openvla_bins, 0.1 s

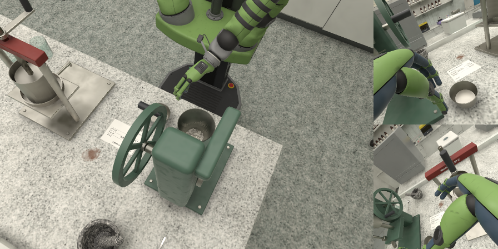R -325 -435 803, 62 76 20, -75 65 -14, 118, tips 15 -28 141, 23 110 144, 6 110 144. L -14 -123 1008, -39 56 73, 54 -51 67, 39, tips 15 -14 146, 23 -68 144, 6 -68 144. Camera 989, 5 -46 -89

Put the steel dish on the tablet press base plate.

128 128 128 128 128 128 255 128 128 128 128 128 128 128 128 128 120 130 139 122 135 130 84 128 128 128 128 128 128 128 128 128
